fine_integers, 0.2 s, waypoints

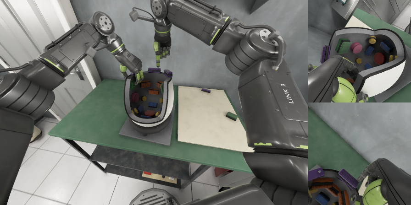R 589 -164 296, -22 6 -97, 92 -31 -23, 17, tips 15 25 124, 15 70 125, 6 43 74, -10 40 66, -21 39 59. L 546 -25 242, 28 6 -96, 49 85 19, 26, tips 12 -21 124, 20 -62 124, 5 -63 124, -10 -43 56, -22 -42 51. Base. Camera 106 -21 500, 71 -18 -68, -24 -97 0
58916,-16415,29639,-23996,-17241,2104,1682,1496,2468,12428,1506,6952,12488,642,4350,7392,-960,4006,6576,-2146,3885,5924,54576,-2470,24204,7749,27751,1922,2622,1233,-2121,12413,2016,-6233,12364,529,-6252,12417,-986,-4301,5592,-2182,-4165,5061,0,0,0

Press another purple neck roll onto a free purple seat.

61728,-15141,28484,-24890,-15513,2087,1958,1489,2261,12453,1461,7098,12500,628,4361,7407,-969,4024,6593,-2099,3897,5910,54583,-2519,24142,7757,27735,1896,1159,1752,-7515,9619,2043,-3972,11405,471,-3899,11093,-1010,-4245,5572,-2111,-4086,5128,-9,-11,0
